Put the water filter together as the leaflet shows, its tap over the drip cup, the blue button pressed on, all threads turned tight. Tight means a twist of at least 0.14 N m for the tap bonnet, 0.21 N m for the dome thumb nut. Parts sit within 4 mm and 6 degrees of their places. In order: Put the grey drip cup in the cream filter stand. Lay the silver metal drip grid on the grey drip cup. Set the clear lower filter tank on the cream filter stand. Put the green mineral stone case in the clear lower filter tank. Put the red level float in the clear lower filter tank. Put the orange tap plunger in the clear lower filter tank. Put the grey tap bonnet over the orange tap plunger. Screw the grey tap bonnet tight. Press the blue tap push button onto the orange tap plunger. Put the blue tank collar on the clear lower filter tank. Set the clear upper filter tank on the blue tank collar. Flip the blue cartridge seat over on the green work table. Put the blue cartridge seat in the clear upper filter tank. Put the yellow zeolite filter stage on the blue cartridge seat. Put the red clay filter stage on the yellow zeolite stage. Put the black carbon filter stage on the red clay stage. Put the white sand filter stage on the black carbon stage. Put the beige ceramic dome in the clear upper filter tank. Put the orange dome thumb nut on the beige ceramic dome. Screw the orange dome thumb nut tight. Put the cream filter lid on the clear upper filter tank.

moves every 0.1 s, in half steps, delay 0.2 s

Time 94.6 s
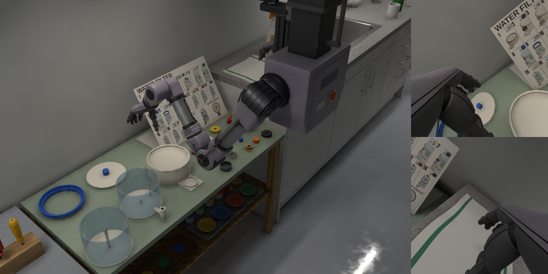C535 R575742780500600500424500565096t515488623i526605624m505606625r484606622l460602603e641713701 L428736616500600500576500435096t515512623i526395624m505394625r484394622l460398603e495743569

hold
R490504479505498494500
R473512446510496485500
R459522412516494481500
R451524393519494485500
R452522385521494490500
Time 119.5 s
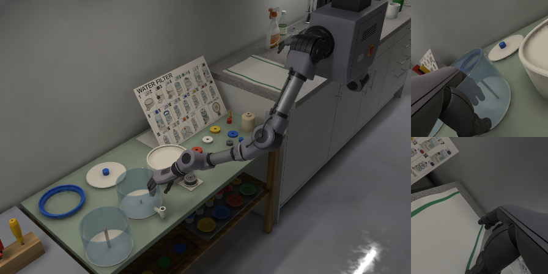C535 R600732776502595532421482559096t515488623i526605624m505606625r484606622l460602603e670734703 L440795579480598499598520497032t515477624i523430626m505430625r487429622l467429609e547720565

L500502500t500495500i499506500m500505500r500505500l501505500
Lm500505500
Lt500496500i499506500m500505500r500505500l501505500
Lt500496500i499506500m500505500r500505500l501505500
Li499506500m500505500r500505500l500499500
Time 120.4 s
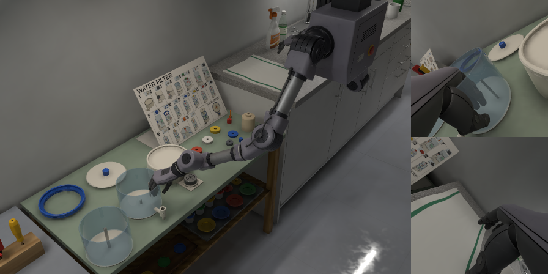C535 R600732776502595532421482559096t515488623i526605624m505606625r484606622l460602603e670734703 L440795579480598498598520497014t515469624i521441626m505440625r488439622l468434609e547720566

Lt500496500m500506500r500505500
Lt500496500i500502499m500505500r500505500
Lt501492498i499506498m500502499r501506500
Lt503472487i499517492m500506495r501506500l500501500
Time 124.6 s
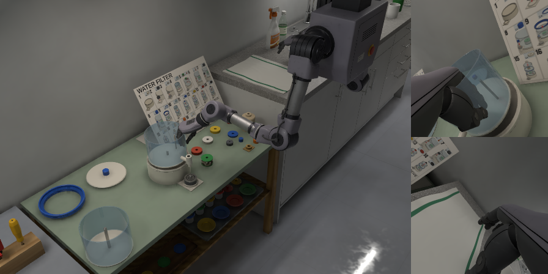C535 R600732776502595532421482559096t515488623i526605624m505606625r484606622l460602603e670734703 L466770632482598499598518493000t516461623i521448626m505450624r489451622l469440608e566733584

L498496499501500503500
hold
L500498500
L498502499497502505500
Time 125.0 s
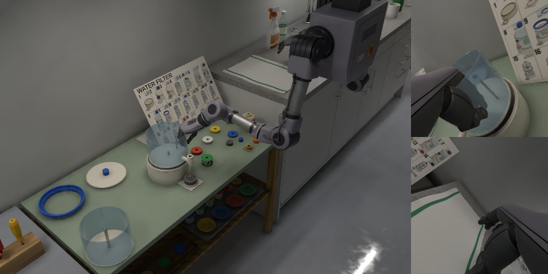C535 R600732776502595532421482559096t515488623i526605624m505606625r484606622l460602603e670734703 L467771633481598500598519494000t516461623i521448626m505450624r489451622l469440608e568734586

L498510499498506508500
L500514500498508508500
L500514500500506504500
L499514502
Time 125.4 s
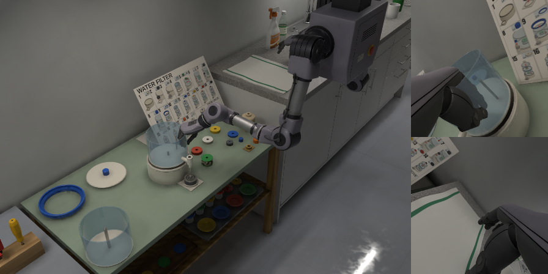C535 R600732776502595532421482559096t515488623i526605624m505606625r484606622l460602603e670734703 L467772633479598500597521491000t516461623i521448626m505450624r489451622l469440608e568734586

L499514502
L500512500
hold
hold
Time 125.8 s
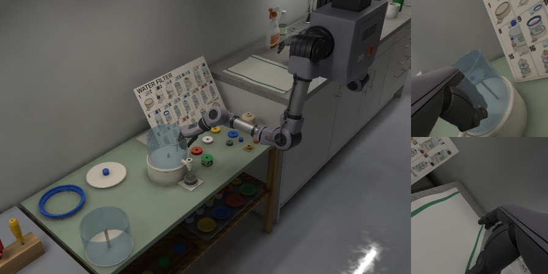C535 R600732776502595532421482559096t515488623i526605624m505606625r484606622l460602603e670734703 L467776633478598500597522489000t516461623i521448626m505450624r489451622l469440608e569734586

hold
L498500499t502476489i499517492m500503498r500505497
L498498499t500501500i500501500m500501500r500501500
L500498500500500500500i500499500m500499500r500499500l500499500
hold
Lt500499499i500499499m500499499r500499500l500498500
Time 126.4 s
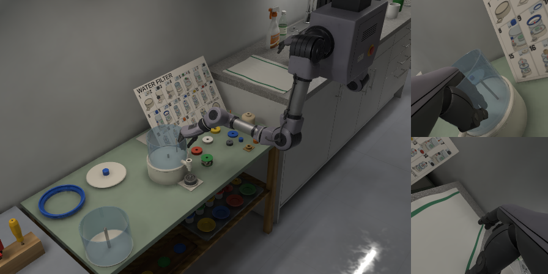C535 R600732776502595532421482559096t515488623i526605624m505606625r484606622l460602603e670734703 L466776633478598500597522489000t516463623i521447626m505450624r489450622l469440608e569734586

L500498500t500500499m500499500r500499500l500498500
L500494500t500503499i500495499m500495500r500495500l499495500
L500486500t499508500i501489499m500490501r499491500l498491501
L501462498t499511501i501487500m500487501r499487500l498488501
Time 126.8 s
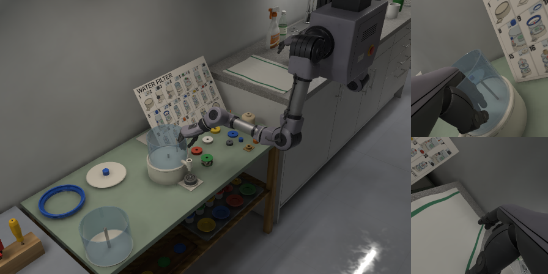C535 R600732776502595532421482559096t515488623i526605624m505606625r484606622l460602603e670734703 L467776633478598500597522489003t516465623i521445625m505448624r489449622l469438609e569734586

L500436500t500512501i501488500m500486501r499485500l498488500
L498414499t500507501i501493501m500490501
L497408501t500502501r499493500l499497500
L500422500l500501500
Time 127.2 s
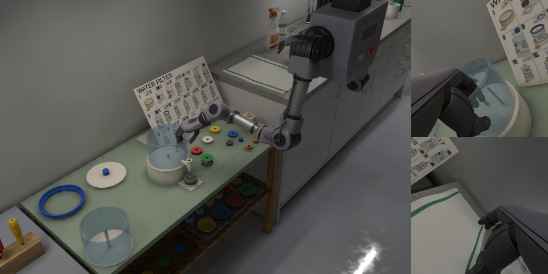C535 R600732776502595532421482559096t515488623i526605624m505606625r484606622l460602603e670734703 L467767633478597500597522489029t515476624i522431625m505433625r487434622l466424609e568734584

L500442500r500499500
L500472500i500501500l501503500
L500490500
Ll501503500
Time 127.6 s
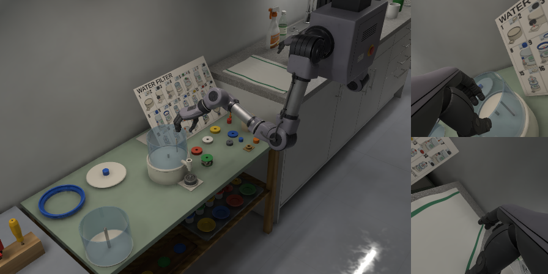C535 R600732776502595532421482559096t515488623i526605624m505606625r484606622l460602603e670734703 L467752633478597500597522489032t515477625i523429626m505430625r487429622l466424609e564732582

hold
Ll501503500
hold
hold
L500502500
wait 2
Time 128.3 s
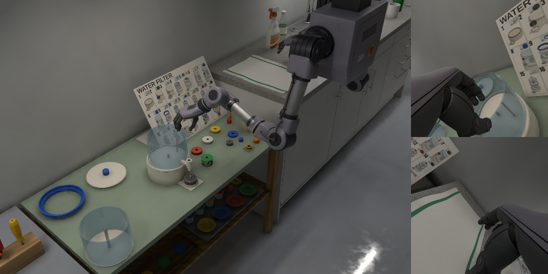C535 R600732776502595532421482559096t515488623i526605624m505606625r484606622l460602603e670734703 L467752633478598500597522489032t515477625i523430626m505430625r487429622l467429609e563732582

hold
Lt500501500i500498500
Lt500508501i501489502m500494501r500505498l500501500
Lt500521501i502479502m500482502r502522485l503514496
Lt500530499i503471499m500471501r502528467l506531480
Lt500527498i502476497m500471499r501524453l506531462
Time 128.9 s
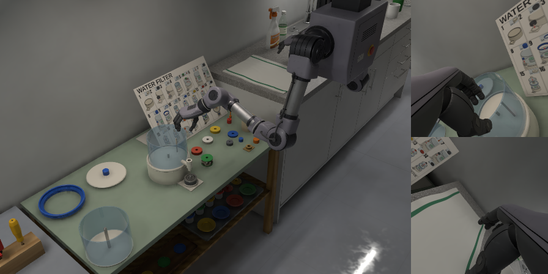C535 R600732776502595532421482559096t515488623i526605624m505606625r484606622l460602603e670734703 L467752633478598500597522489041t515481625i523423627m505426626r487433620l467430609e564732582

Lt500517497r500509461l503517460
Ll500504474
Ll500499487
Lr500500498
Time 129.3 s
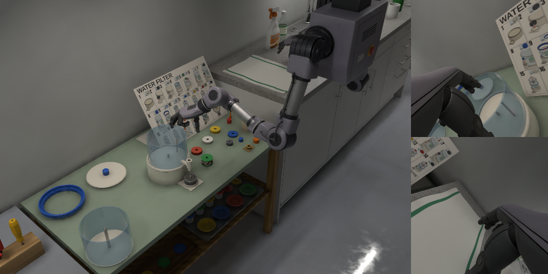C535 R600732776502595532421482559096t515488623i526605624m505606625r484606622l460602603e670734703 L467752633478598500597522489096t515511623i526395625m505395626r489460570l473463568e564732582

L503502508498512504500t500492502i500503501m500503500
L508506524496532512500t500490502i499507501m500506500l500500499
L515512537493550519500t500491501i499510501m500509500
L523516543492560525500t500495500i500504500m500504500
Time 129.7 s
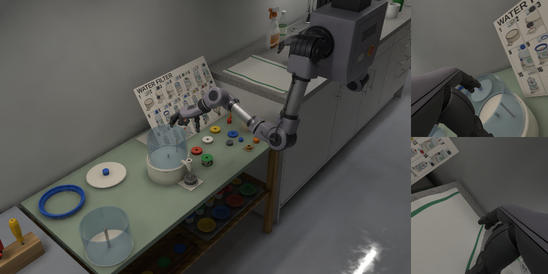C535 R600732776501595532421482559096t515488623i526605624m505606625r484606622l460602603e670734703 L467752634476597501596524484096t515509624i526396625m505396626r489460566l473462560e564732582

L529514541492562530500t500497500i500503500m500504500
L531510536494556530500t500497501i500501500
L532512525496546522500t500483501i499509501m500509500r500500498l500500498
L532520516493536510500t500500499i500501500m500502500r500500499l500500499
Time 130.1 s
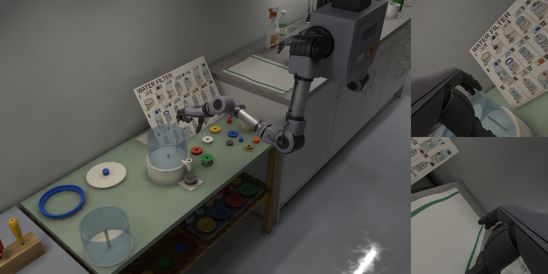C535 R600732776502595532421482559096t515488623i526605624m505606625r484606622l460602603e670734703 L471754643460592508576537447083t515501625i525404626m505403625r489460566l473462560e571732577

L531530500489520486500t500496500i500502500m500503500
L531542487487502460500t500509499i500497499m500498500r500500501l500500501
L532546476486488444500
L533540470486480444500
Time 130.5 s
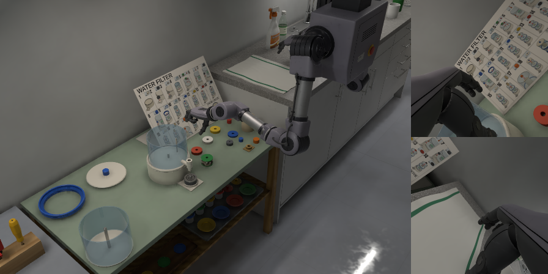C535 R600732776502595532421482559096t515488623i526605624m505606625r484606622l460602603e670734703 L478759645463592510563533430073t515495625i525408626m505407626r489460565l473462559e574731573

L529540470491476455500
L521548472498474472500
L510558480508480493500
L504568493515490510500
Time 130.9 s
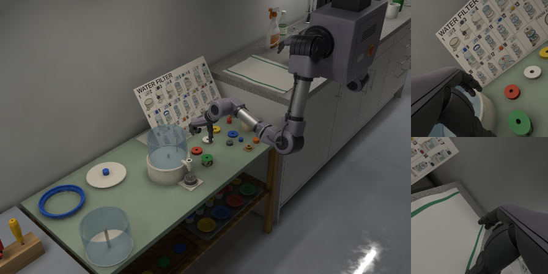C535 R600732776501595532421482559096t515488623i526605624m505606625r484606622l460602603e670734703 L485769638497600500579503439079t515500625i525406625m505406626r489460566l473462559e569731573

L505580512510504512500
L513588533497516501500
L514582543488520492500
L512566535489516490500
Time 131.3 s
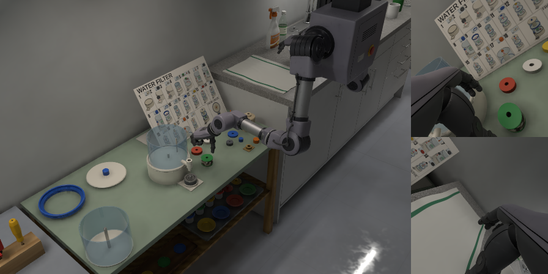C535 R600732776502595532421482559096t515488623i526605624m505606625r484606622l460602603e670734703 L487784638494600506581508442079t515500624i525406625m505406626r489460566l473462559e575732574

L507544517494508495500
L504518504497502496500
hold
L499498502500500500500
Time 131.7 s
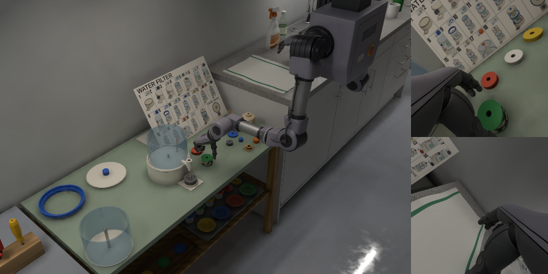C535 R600732776502595532421482559096t515488623i526605624m505606625r484606622l460602603e670734703 L489796644500600500576500435079t515500624i525406625m505406626r489460566l473462559e575735586

L498500499
hold
L500510500t500497500i500504500m500503500
L500526500t500494500i499507500m500507500
L500536500t500491500i499510500m500510500
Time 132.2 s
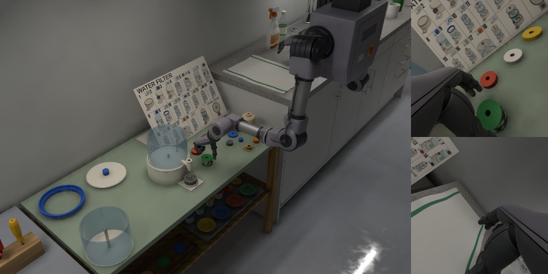C535 R600732776502595532421482559096t515488623i526605624m505606625r484606622l460602603e670734703 L489796644500600500576500435079t515500624i525406625m505406626r489460566l473462559e575735586

L500534500t500489500i499510500m500511500
L500524500t500490500i500505500m500505500
Lt500497500i500505500m500505500
Lt500497500
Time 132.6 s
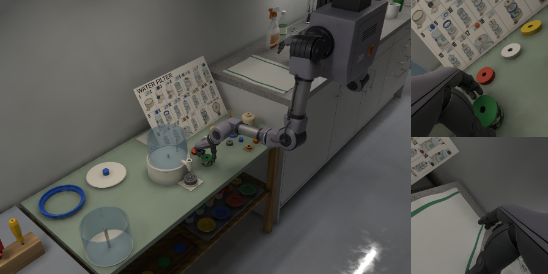C535 R600732776502595532421482559096t515488623i526605624m505606625r484606622l460602603e670734703 L489802644500600500576500435061t515492625i524416625m505416626r489460566l473462559e574735588

L500500500t500497500m500503499
Lt501482497i499509499m500509498r500500498l500500498
Lt502469493i499516498m500515496r500500497
Lt502472494i499515498m500513497l500500497
Lt502478496i499513498r500500497
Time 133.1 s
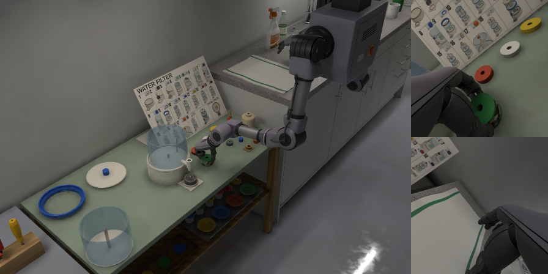C535 R600732776502595532421482559096t515488623i526605624m505606625r484606622l460602603e670734703 L489803644500600500576500435050t515486624i523421625m505421625r489460566l473462559e574735588

Lt502485498i499510499m500509499r500500497l500500498
L500478500502500501500t502478496i499513498m500512498l500500498
L498436499504500502500t502474494i499515497m500513496r500500497l500500498
L496398494507500504500t502472494i499516497m500515496l500500498
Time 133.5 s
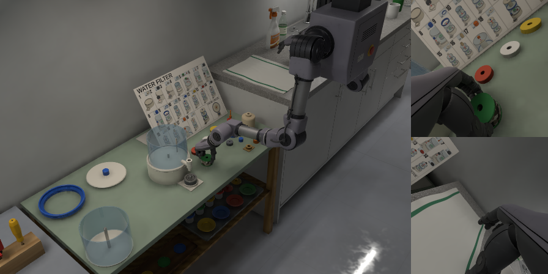C535 R600732776502595532421482559096t515488623i526605624m505606625r484606622l460602603e670734703 L489803644500600500576500435048t515485624i523422625m505422625r489460562l473462556e574735588

L490374488510500503500r500499497l500499498
L486366484509498500500l500499498
L479366483503496495500
L473366487496486489500t503471493r500499499l500499498
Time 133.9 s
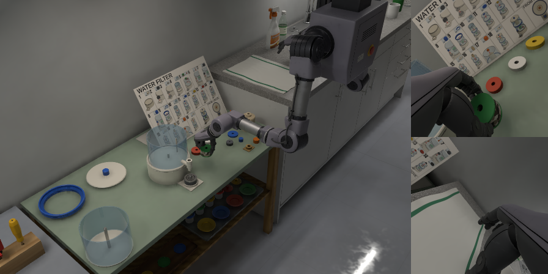C535 R600732776502595532421482559096t515488623i526605624m505606625r484606622l460602603e670734703 L488785643498600505576504435047t515485624i523422625m505423625r489460558l473462553e574733580

L468368493490474488500
L458384495489468490500
L445404493487474494500r500499499l500499500
L423438489488490496500
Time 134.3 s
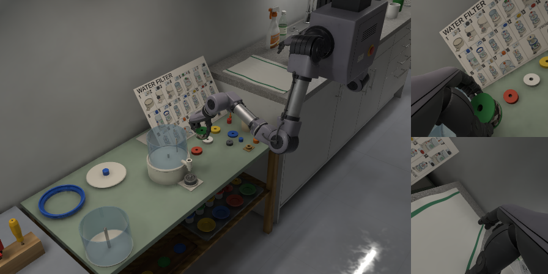C535 R600732776501595532421482559096t515488623i526605624m505606625r484606622l460602603e670734703 L484759640503600503582499443047t515485624i523422625m505423625r488458557l472461551e562729572

L399472483494510499500
L387498475499524502500
L384510464502528505500
L396516462505524507500
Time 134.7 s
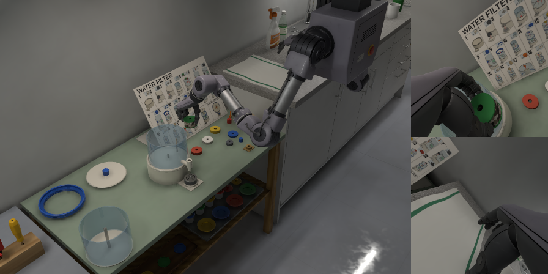C535 R600732777501595532421482559096t515488623i526605624m505606625r484606622l460602603e670734703 L469745638506600497586493449047t515485624i523422625m505423625r488457556l472460551e545724576

L420522467507516508500
L452538476507508508500
L478560487504504504500
L495584497
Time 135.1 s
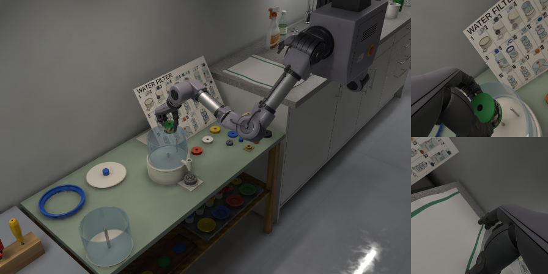C535 R600732776501595532421482559096t515488623i526605624m505606625r484606622l460602603e670734703 L448748631502600499577497436047t515485624i523422625m505423625r488457556l472460551e532714573

L499602502
L502600501
L500578500
L500548500
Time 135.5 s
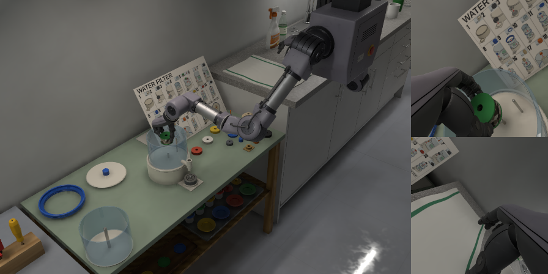C535 R600732776502595532421482559096t515488623i526605624m505606625r484606622l460602603e670734703 L445764630501600501576500434047t515485624i523422625m505423625r488457556l472460551e535718577

hold
L500506500
hold
hold
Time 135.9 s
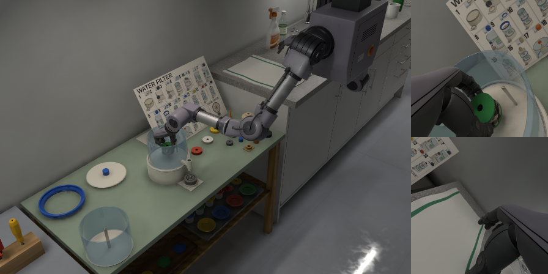C535 R600732776502595532421482559096t515488623i526605624m505606625r484606622l460602603e670734703 L445775630501600501576500434047t515485624i523422625m505423625r488457556l472460551e537721581

L500506500499500502500
L500514500
L500518500
L500518500
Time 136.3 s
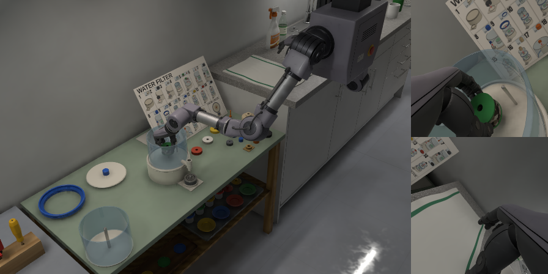C535 R600732776502595532421482559096t515488623i526605624m505606625r484606622l460602603e670734703 L445776630500600501576500434047t515485624i523422625m505423625r488457556l472460551e537721582

L500528500
L500538500
L499526502
hold
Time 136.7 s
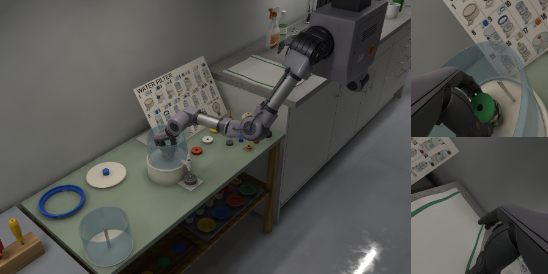C535 R600732776502595532421482559096t515488623i526605624m505606625r484606622l460602603e670734703 L445780630500600500576500434047t515485624i523422625m505423625r488457556l472460551e537722584

hold
hold
Lt503478496i499512498m500511497
Lt501493499i500504499m500504499
Lt500501500i500499500m500499500
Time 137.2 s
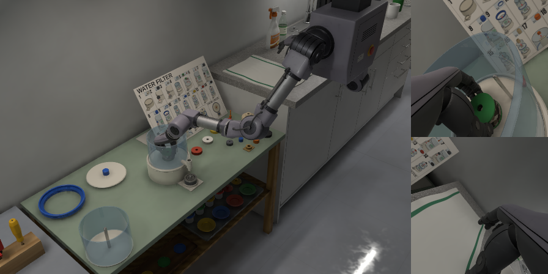C535 R600732776502595532421482559096t515488623i526605624m505606625r484606622l460602603e670734703 L445784630500600500576500434047t515485624i523422625m505423625r488457556l472460551e537722585

hold
Li500499500m500499500
L500498500t499500500i500499500m500499500
L500494500t500502500i500497500m500497500
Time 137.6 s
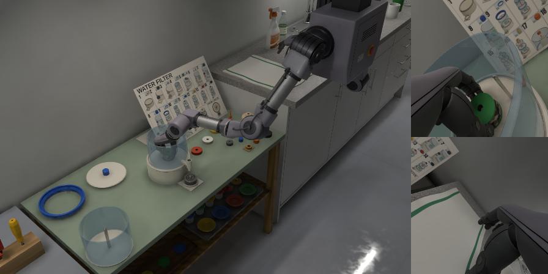C535 R600732776502595532421482559096t515488623i526605624m505606625r484606622l460602603e670734703 L445784630500600500576500435051t515487624i523421625m505422625r488457556l472460551e537722585

L500486500t500506500i501494500m500493500r500501503l500501502
L500458500t500507500i501493500m500492500r500502506l501502505
L500428500t500505500i500496500m500495500r500503507l501502506
L499402497t500501500r500501506l500501505
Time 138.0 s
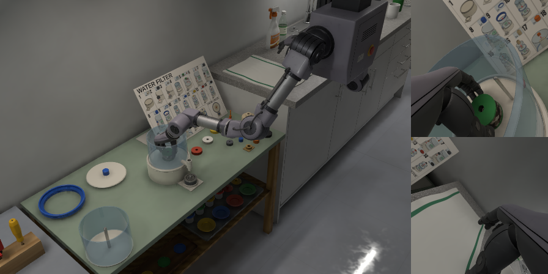C535 R600732776502595532421482559096t515488623i526605624m505606625r484606622l460602603e670734703 L445782630500600500576500435060t515491624i524416625m505417625r488458557l472461552e538722585

L499396497r500500504l500500503
L500408500r500500503l500500502
L504430506
L515450523
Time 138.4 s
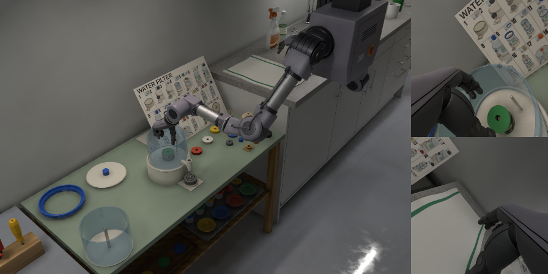C535 R600732776501595532421482559096t515488623i526605624m505606625r484606622l460602603e670734703 L445762630499600500576501435065t515493624i524413625m505413625r489460565l473462558e536718577

L529462546502504496500
L549472576503506495500
L564482596503506495500
L573502605503506495500
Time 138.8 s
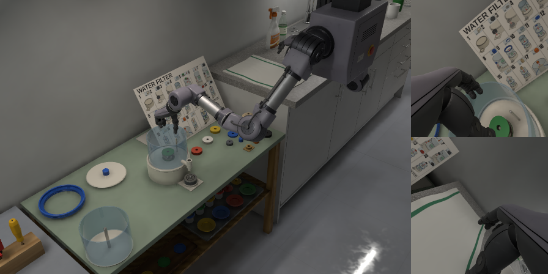C535 R600732776502595532421482559096t515488623i526605624m505606625r484606622l460602603e670734703 L449752636501600501575500433065t515493624i524413625m505413625r489460566l473462559e534717576

L576524607505508494500
L570542602506510492500
L567556598507510490500
L565566593505510489500
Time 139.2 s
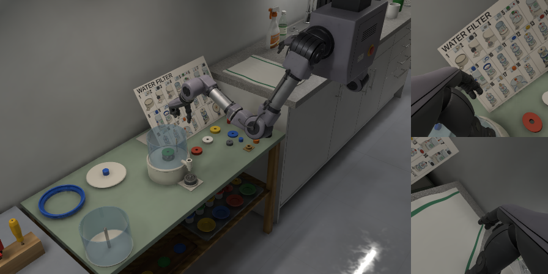C535 R600732776502595532421482559096t515488623i526605624m505606625r484606622l460602603e670734703 L464753657505600504571499430065t515493624i524413625m505413625r489460566l473462559e542726593

L564572588505510489500
L564578588504510488500
L560582586503510490500
L554578576499510493500
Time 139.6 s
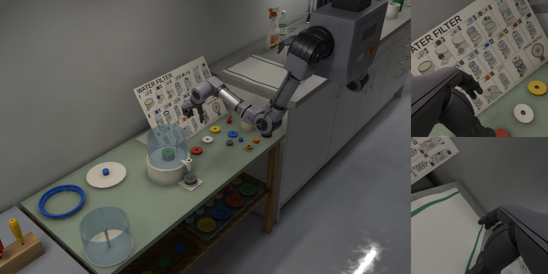C535 R600732776502595532421482559096t515488623i526605624m505606625r484606622l460602603e670734703 L478767676513599507566496425065t515493624i524413625m505413625r489460566l473462559e554731611

L548576564496508494500
L534562544497506496500
L519550525498504499500
L507530508
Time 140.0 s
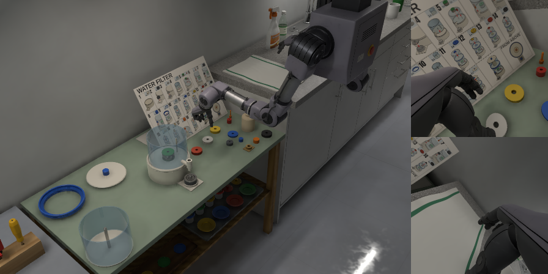C535 R600732776502595532421482559096t515488623i526605624m505606625r484606622l460602603e670734703 L489783691519598504561492421065t515493624i524413625m505413625r489460566l473462559e561731624

hold
hold
hold
B500496497
B501484490
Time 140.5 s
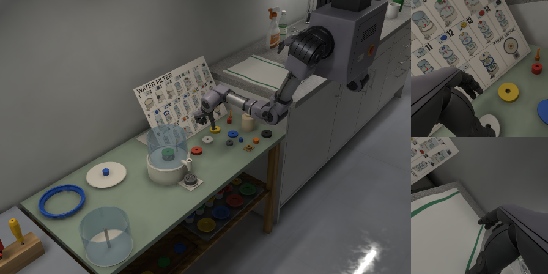C535 R600732776502595532421482559096t515488623i526605624m505606625r484606622l460602603e670734703 L491788693519598504559492420065t515493624i524413625m505413625r489460566l473462559e562730627

B502468479
B502454471
B502447466
B502448467
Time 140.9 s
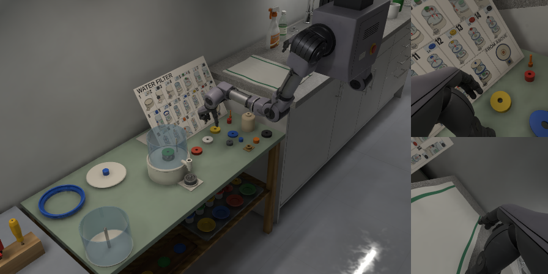C535 R610732783503595532424482562096t515488623i526605624m505606625r484606622l460602603e676734707 L498788704519598503556492418065t515493624i524413625m505413625r489460566l473462559e565730634

B501457472
L497500496 B501472482
hold
hold
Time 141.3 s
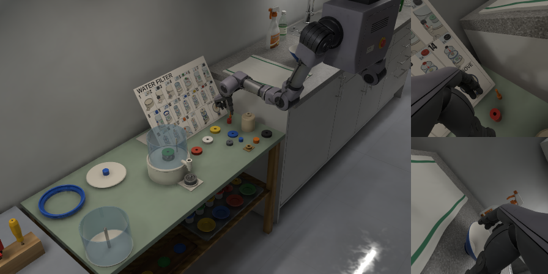C535 R637732801505595531429481568096t515488623i526605624m505606625r484606622l460602603e695734718 L518788732519598501549492413065t515493624i524413625m505413625r489460566l473462559e579730655

hold
hold
hold
hold
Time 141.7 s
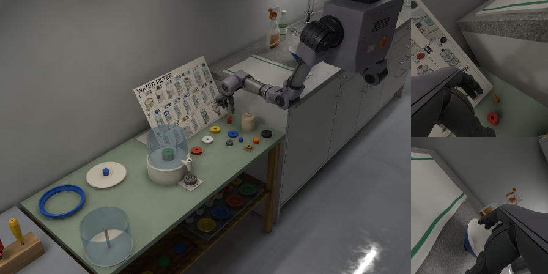C535 R638732800505595531430482569096t515488623i526605624m505606625r484606622l460602603e698734719 L518788732519598501549492413065t515493624i524413625m505413625r489460566l473462559e580730658

hold
L498502495498500499500t500498500i500503500m500502500
L500508491t500495500i499505500m500505500
L498526490i499505500
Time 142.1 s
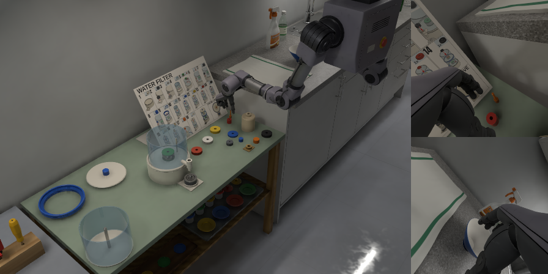C535 R638732801506595531430482569096t515488623i526605624m505606625r484606622l460602603e698734719 L519788733519598501549492413065t515493624i524413625m505413625r489460566l473462559e580730658

L498542495t500495500i500505500m500505500
L500546504t500496500i500504500m500504500
L501536512502500501500t500498500i500501500m500501500
L502520510t501490499i500505500m500505499r500500498l500500499
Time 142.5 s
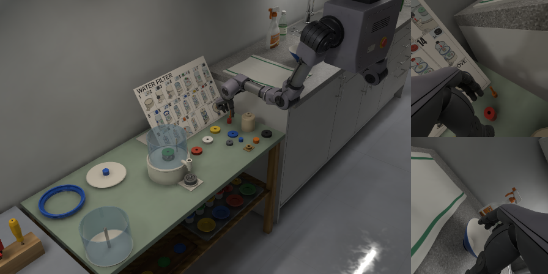C535 R638732801506595531430482569096t515488623i526605624m505606625r484606622l460602603e698734719 L518794731520598500548490413053t515488624i524420625m505419625r489460566l473462559e580730657

Lt500498500i500501500m500501500r500499500l500500501
Lt501493499i500505499m500505499r500500499l500501500
Lt500503500i500499500m500499500r500500501l500500501
L500504500t500500501i500501500m500501500
